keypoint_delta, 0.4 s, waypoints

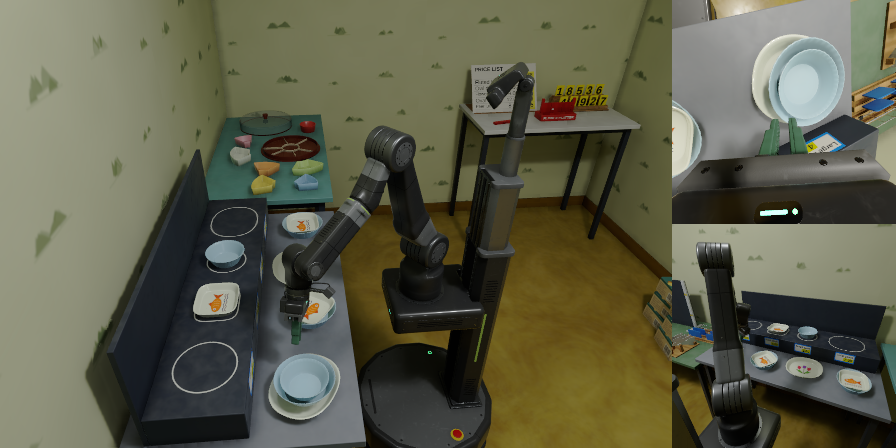R -119 942 900, -6 94 -34, -12 -34 -93, 13. Base. Camera 1055, -1 54 84, 100 1 0

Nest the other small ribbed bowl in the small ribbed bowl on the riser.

R539534503497490468495482472 B500500500
